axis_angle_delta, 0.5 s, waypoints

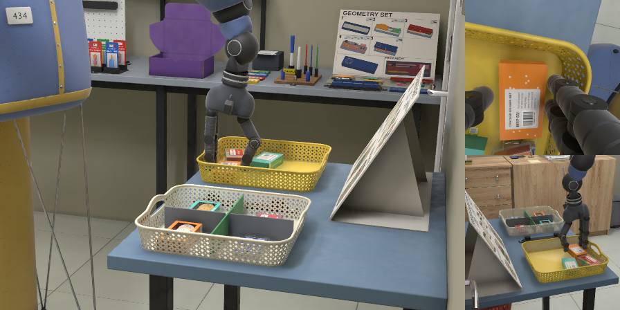R 654 121 49, -15 -9 -98, -85 -50 18, 55, tips 0 -64 176, 15 14 190, -15 13 190. Base. Camera 1756 -1226 532, -60 76 -26, 78 62 2

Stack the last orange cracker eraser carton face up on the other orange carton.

position: 0.2 -0.8 -0.1; rotation: 0.87 0.49 -0.06 14.3; thumb: 0.0 0.0 0.0; index: 0.0 0.0 0.0; middle: 0.0 0.0 0.0
base: 0.0 0.0 0.0
